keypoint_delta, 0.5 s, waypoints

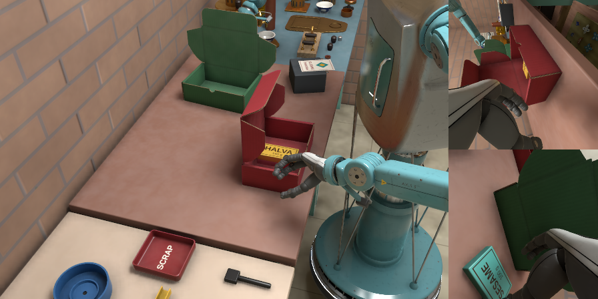R -18 770 1490, -48 87 10, -22 0 -98, 80, tips 15 -1 124, 21 95 125, 4 94 125. L 105 747 766, -80 60 -3, 8 5 -100, 50, tips 15 -14 124, 21 -79 126, 4 -79 125. Base. Camera 849, -3 64 77, 100 5 0

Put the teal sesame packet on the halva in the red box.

R484506503497497499496498509t500501500i500500500m500500500 L500500500500500495500500504t500500500i500500500m500500500 B500500500
